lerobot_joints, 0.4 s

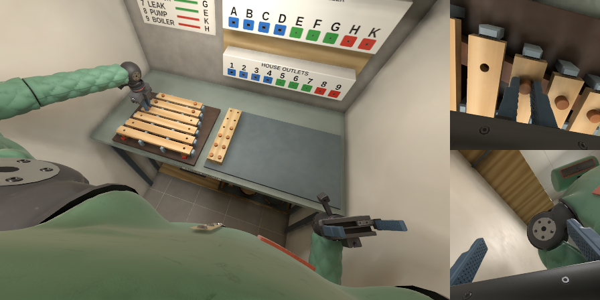R joints -33 4 0 133 0 91 21, 270 -245 1220, -19 5 98, -39 91 -12, 110. L joints 38 74 -59 94 75 -71 -72, 659 638 927, 0 0 -100, 100 -1 0, 16. Torso joints 886. Base. Camera 121 27 1630, 50 16 -85, 31 -95 0
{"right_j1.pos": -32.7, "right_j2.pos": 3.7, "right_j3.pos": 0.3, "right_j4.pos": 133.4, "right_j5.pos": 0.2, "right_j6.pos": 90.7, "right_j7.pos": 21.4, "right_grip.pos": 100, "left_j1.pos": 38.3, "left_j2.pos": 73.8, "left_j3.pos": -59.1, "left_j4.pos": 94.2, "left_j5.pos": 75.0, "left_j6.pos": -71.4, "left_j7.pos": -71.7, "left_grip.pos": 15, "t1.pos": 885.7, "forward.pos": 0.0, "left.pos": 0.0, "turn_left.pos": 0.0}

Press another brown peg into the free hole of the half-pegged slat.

{"right_j1.pos": -32.7, "right_j2.pos": 3.7, "right_j3.pos": 0.3, "right_j4.pos": 133.3, "right_j5.pos": 0.2, "right_j6.pos": 90.7, "right_j7.pos": 21.4, "right_grip.pos": 100, "left_j1.pos": 38.2, "left_j2.pos": 73.9, "left_j3.pos": -59.1, "left_j4.pos": 94.2, "left_j5.pos": 75.1, "left_j6.pos": -71.4, "left_j7.pos": -71.8, "left_grip.pos": 29, "t1.pos": 885.9, "forward.pos": 0.0, "left.pos": 0.0, "turn_left.pos": 0.0}
